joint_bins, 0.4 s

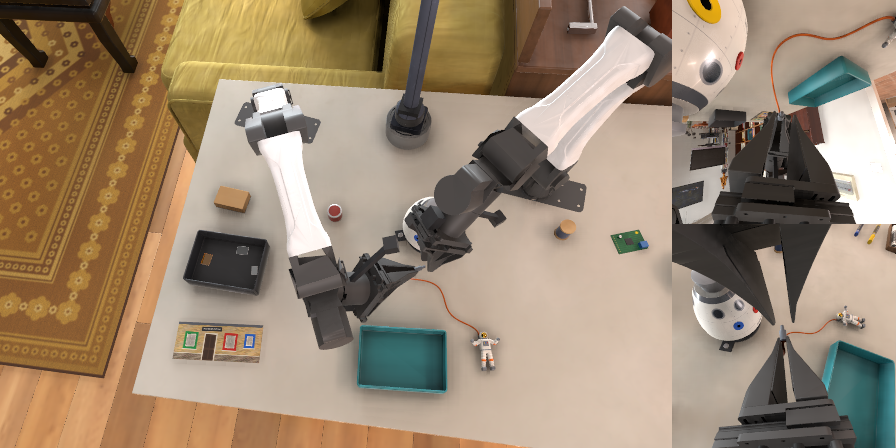R joints 34 50 61 67 37 76, 357 96 102, -43 68 -60, 71 66 24, 8. L joints 35 -19 132 24 90 -21, 332 125 110, 56 -40 -72, 75 62 24, 22. Camera 642 107 944, -36 -18 -91, -32 95 -6

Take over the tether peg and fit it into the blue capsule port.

129 130 125 131 127 105 0 90 140 105 150 76 69 73
